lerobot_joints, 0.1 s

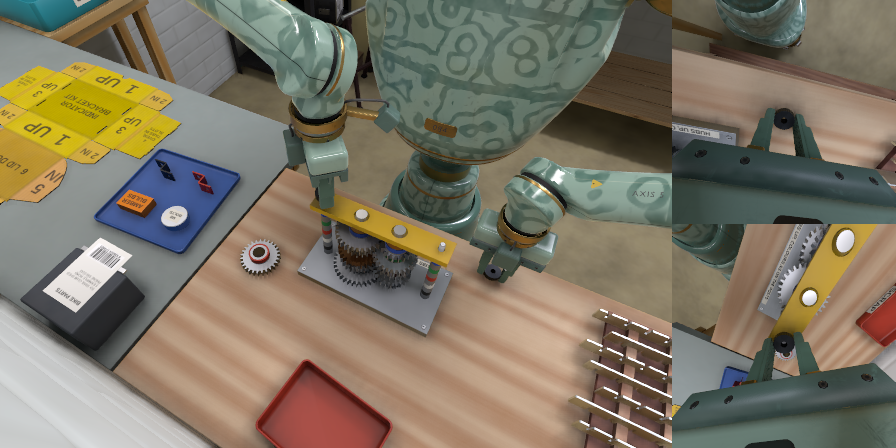R joints 106 28 -109 112 -111 87 -77, 405 -93 180, 0 0 -100, 73 68 0, 28. L joints 83 44 -120 126 80 -77 114, 305 181 17, 0 0 -100, -1 100 0, 27. Torso joints 389. Base. Camera 726 120 625, -50 -30 -81, -49 87 -2
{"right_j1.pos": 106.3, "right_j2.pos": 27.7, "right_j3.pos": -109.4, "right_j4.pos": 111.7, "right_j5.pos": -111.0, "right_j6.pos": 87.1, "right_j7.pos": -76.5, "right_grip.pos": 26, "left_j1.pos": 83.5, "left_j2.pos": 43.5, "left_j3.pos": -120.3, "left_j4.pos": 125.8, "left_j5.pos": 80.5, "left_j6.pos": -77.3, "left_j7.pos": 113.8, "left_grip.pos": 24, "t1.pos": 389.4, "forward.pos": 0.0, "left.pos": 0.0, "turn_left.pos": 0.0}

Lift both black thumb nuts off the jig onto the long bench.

{"right_j1.pos": 108.6, "right_j2.pos": 27.0, "right_j3.pos": -111.7, "right_j4.pos": 111.8, "right_j5.pos": -108.3, "right_j6.pos": 84.5, "right_j7.pos": -104.7, "right_grip.pos": 1, "left_j1.pos": 83.3, "left_j2.pos": 43.4, "left_j3.pos": -120.3, "left_j4.pos": 125.6, "left_j5.pos": 80.1, "left_j6.pos": -77.3, "left_j7.pos": 114.1, "left_grip.pos": 1, "t1.pos": 389.3, "forward.pos": 0.0, "left.pos": 0.0, "turn_left.pos": 0.0}
